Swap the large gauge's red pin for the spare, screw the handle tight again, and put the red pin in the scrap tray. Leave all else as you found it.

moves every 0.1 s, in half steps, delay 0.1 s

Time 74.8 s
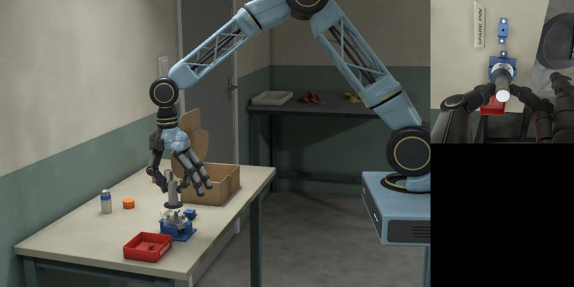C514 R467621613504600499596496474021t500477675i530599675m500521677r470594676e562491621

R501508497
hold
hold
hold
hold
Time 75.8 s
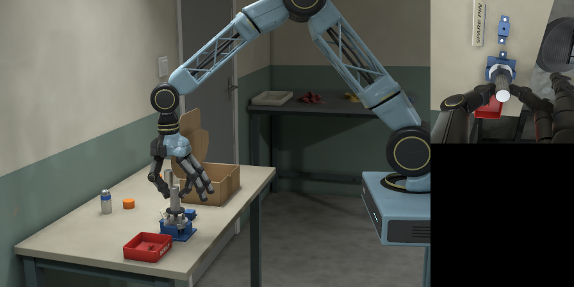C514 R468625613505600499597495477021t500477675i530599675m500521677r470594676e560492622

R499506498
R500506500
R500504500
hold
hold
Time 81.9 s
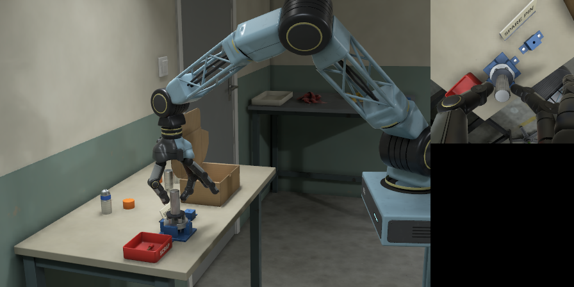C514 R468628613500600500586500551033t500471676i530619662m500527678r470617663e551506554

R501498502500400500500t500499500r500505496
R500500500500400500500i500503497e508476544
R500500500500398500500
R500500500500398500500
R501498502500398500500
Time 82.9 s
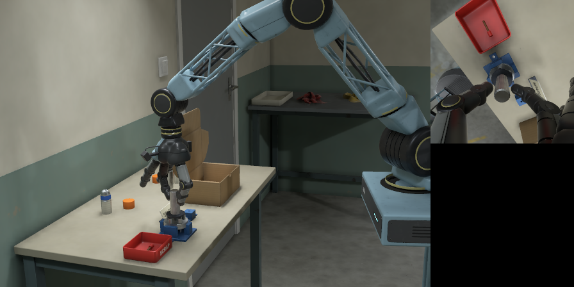C514 R467628613500600500430500572035t500470676i530624657m500528678r470624657e556494578

R503498501498398501500
R500500500500398500500
R498500501500400500500
R500498500500400500500e505494534
R501500502499398498500
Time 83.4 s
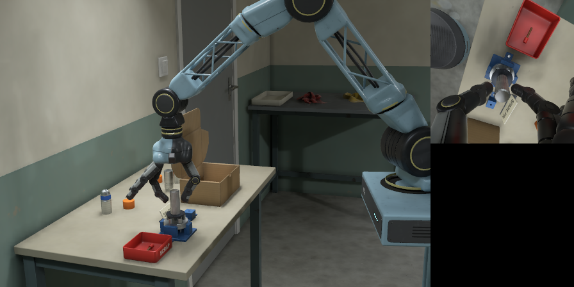C514 R467628613500600500401500489035t500470676i530624657m500528678r470624657e558491589

R503500501500398500500
R500500500500400500500
R500498500500402500500
R498498501500402500500
R500500500500402500500
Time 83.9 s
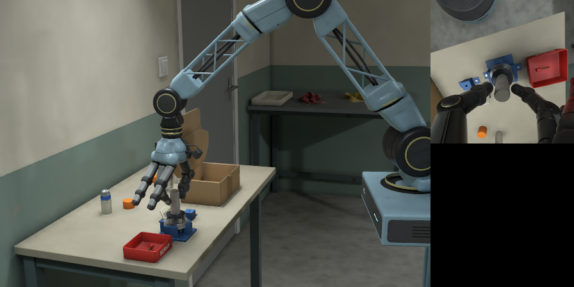C514 R467627613500600500446500416035t500470676i530624657m500528678r470624657e559490598

R501500502500402500500e504500530
R500500500499404498500
R500500500500404500500
R500500500500404500500
R501498502500402500500
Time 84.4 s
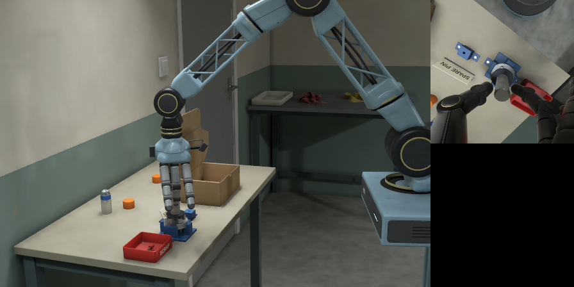C514 R467628613500600500529500404035t500470676i530624657m500528678r470624657e560490607

R500498500500402500500
R500500500500404500500
R500500500500406500500t500501500m500499500
R500500500499422498500t500505500m500495500e500504525
R500500500499442498500t500508500m500492500
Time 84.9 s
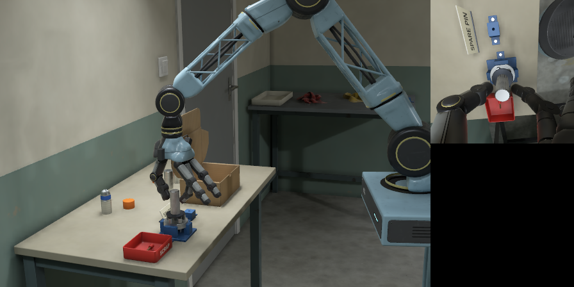C514 R467627613500600500591501459034t500470676i530624657m500527678r470624657e561490616

R499500498498468501500t500505500m500495500
Rt500505500m500499500
Rt500503499i500499501m500493498
Rt500513495i500494505m500478491r500497503
R502500499500506500500t500522490i500493506m500464483r500493506
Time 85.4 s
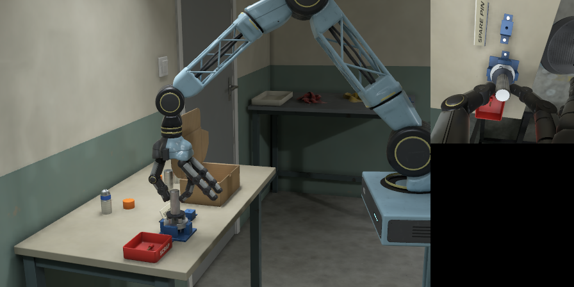C514 R467627613500600500598500478024t500476676i530624657m500523678r470624657e561491619

R500500500500538500500t500525489i500492506m500461480r500491508
R500500500500574500500t500525489i500492506r500492506
R500500500500596500500i500492506r500491506
R500500500500600500500i500492505r500494504
R500500500500598500500i500492505
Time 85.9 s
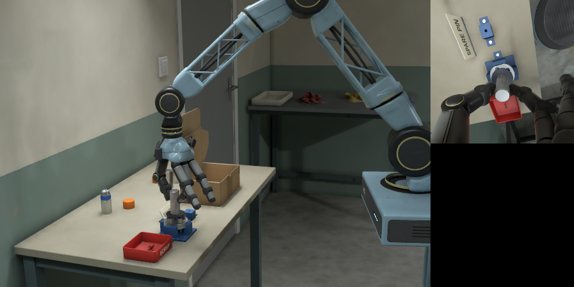C514 R467627613500600499573500432021t500477675i530612667m500521677r470608670e561490615

R500500500500598500500i500492505
R500500500500598500500i500492505r500503498e494498458
R500500500500598500500i500492504
R500500500502596499500
R500500500500596500500i500495502
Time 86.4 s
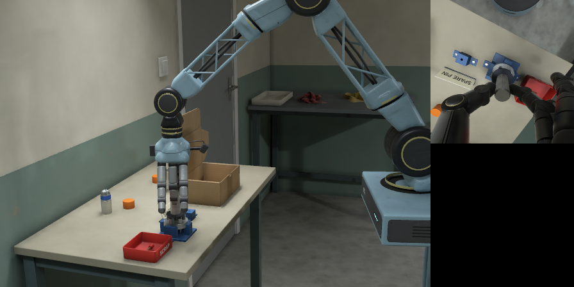C514 R467628613499600500496500400021t500477675i530599674m500521677r470604673e560489605

R500500500500598500500
R500500500500598500500
R500500500500598500500
R500500500500598500500
R500500500500600500500e493506458
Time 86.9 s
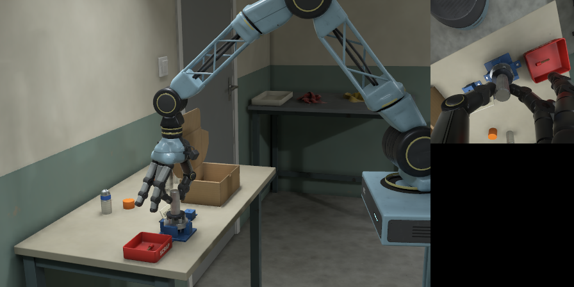C514 R468628613500600500421499438021t500477675i530596676m500521677r470604673e559490597

R500500500500600500500
R500500500500602500500
R500500500500602500500
R500500500500602500500
R500500500500602500500
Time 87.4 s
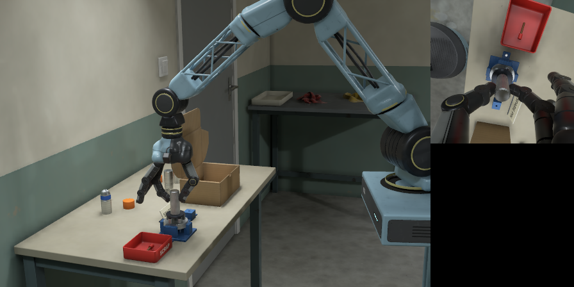C514 R468628613500600500403500523021t500477675i530596676m500521677r470604673e558491587

R500500500500602500500e491514453
R500500500500602500500
R500500500500602500500
R500500500500602500500
R500500500500602500500
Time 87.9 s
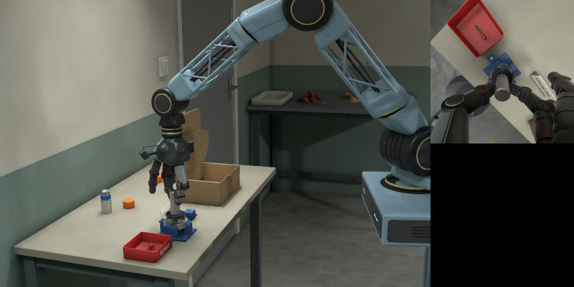C514 R468628613500600500458500591021t500477675i530596676m500521677r470604673e556494576

R500500500500602500500
R500500500500602500500e490524451
R500500500500602500500
R500500500500602500500
R500500500500602500500
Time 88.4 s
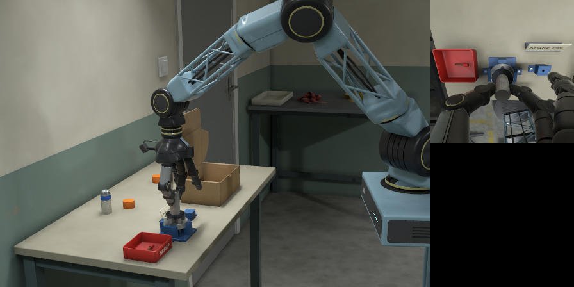C514 R467628613500600500546500589021t500477675i530596676m500521677r470604673e554500564

R500500500500602500500e488530449
R500500500500600500500
R502500499500598500500
R502500499500598500500
R500500500500598500500e487538456
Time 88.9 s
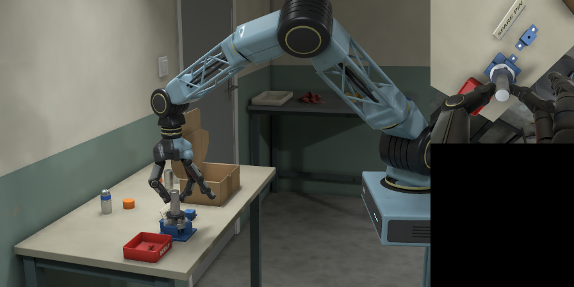C514 R468628613500600500598500520021t500477675i530596676m500521677r470604673e551507552

R500500500500594500500t500519493m500470487r500503498
R500500500500576500500t500507498m500489497r500501499
R502500499500554500500t500499500m500499500r500501500
R502500499500528500500m500501500
R502500499500510500500r500502499
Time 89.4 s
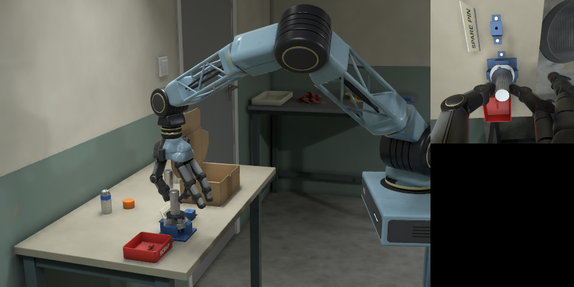C514 R467628613500600500590500456024t500475676i530596676m500522678r470603674e548515544

Rt500500499m500501499
Rt500498500i500502499m500503500r500501499
Rt500496500m500504500
Rr500501499
R500500500500494500500i500503499r500503499
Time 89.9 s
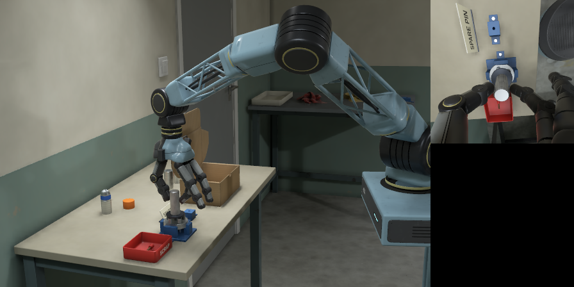C514 R468628613500600500589500454031t500472676i530597675m500526678r470604672e548515543

R498500501500462500500i500514492m500501500r500510494
R501500502500426500500i500516490m500501500r500515490e509474527
R501498502500406500500i500516490r500512491
R500500500500402500500i500512491r500508493
R498498501500402500500i500510493r500505496
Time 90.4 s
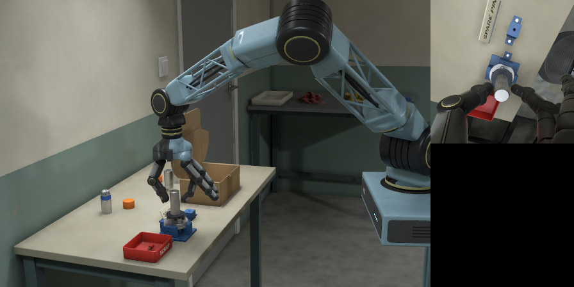C514 R468628613500600500600500504034t500470676i530616664m500528678r470618663e550511548

R500500500500402500500i500507494
R500498500500402500500r500508493e513470540
R502500499500402500500i500502498r500505496
R500500500500400500500
R501500502500398500500r500501499
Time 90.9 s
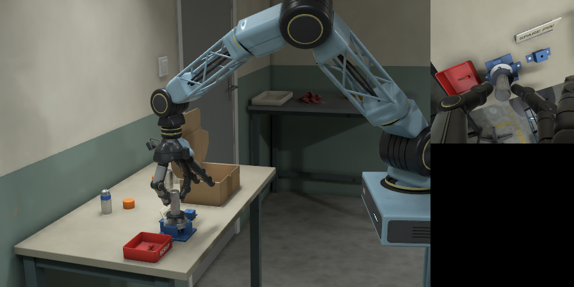C514 R468628613500600500561500579034t500470676i530621660m500528678r470624658e552503559

R501498502500398500500
R500498500500398500500e510478543
R502498499500400500500
R500500500500400500500
R501500502500398500500
